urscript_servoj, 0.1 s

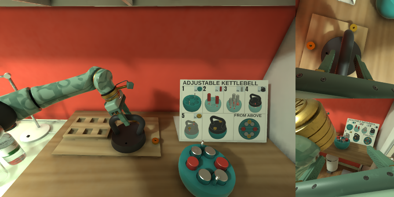R joints -42 -2 112 138 -63 121 -114, 107 -346 282, 80 57 -19, 59 -72 35, 110. L joints 91 60 -75 96 -107 91 -62, 556 275 136, 15 -39 -91, -93 -36 0, 50. Torso joints 243. Base. Head 22 31. Camera 191 34 501, 79 32 -52, 37 -93 0
servoj([-0.7365, -0.0309, 1.9504, 2.4062, -1.0924, 2.1043, -1.9964]) # right
rq_move(0) # right
servoj([1.5970, 1.0448, -1.3073, 1.6722, -1.8745, 1.5815, -1.0796]) # left
rq_move(140) # left
set_torso([0.243])
set_base([0.000, 0.000, 0.0000])
set_head([0.3813, 0.5444])

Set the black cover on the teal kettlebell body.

servoj([1.5912, 1.0455, -1.3072, 1.6736, -1.8753, 1.5735, -1.0773]) # left
